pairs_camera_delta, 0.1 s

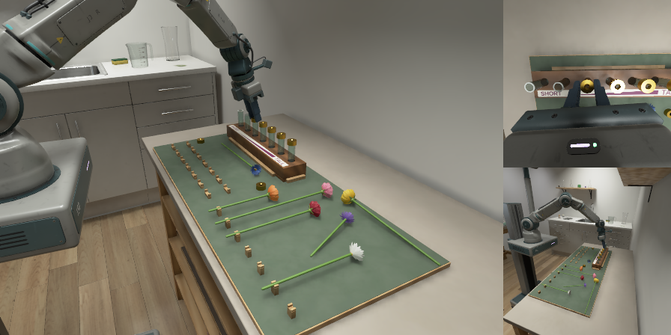R 11 -165 1091, 27 80 54, 50 37 -78, 25. Base. Camera 1273, -2 -90 -44

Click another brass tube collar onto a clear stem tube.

position x=+0 y=+0 z=-1 grip=+16 | base forward=+0 left=+0 turn_left=+0.0
